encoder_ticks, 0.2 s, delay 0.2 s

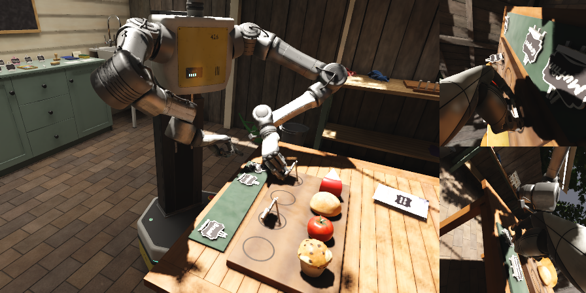R joints 77 42 -122 142 147 55 -104, 356 -15 785, 44 33 -83, 0 93 37, 0, tips 27 85 103, 30 114 134, 5 43 70, -11 40 64. L joints 60 47 -114 126 -19 -76 61, 507 115 778, 58 34 -74, -54 84 -4, 29, tips 13 -16 134, 16 -74 135, 7 -48 67, -11 -47 60. Torso joints 693. Base. Camera 1065 -548 1286, -74 51 -44, 55 84 4
2922,2524,660,3664,3718,2670,870,0,27,85,103,30,114,134,5,43,70,-11,40,64,2736,2584,753,3484,1837,1178,2741,29,13,-16,134,16,-74,135,7,-48,67,-11,-47,60,693,0,0,2048

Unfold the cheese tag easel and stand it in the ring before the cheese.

2922,2524,659,3664,3717,2670,870,0,27,86,102,31,118,132,6,43,69,-11,41,64,2734,2583,752,3484,1836,1176,2741,29,13,-15,133,16,-74,135,7,-48,67,-11,-47,60,693,0,0,2048
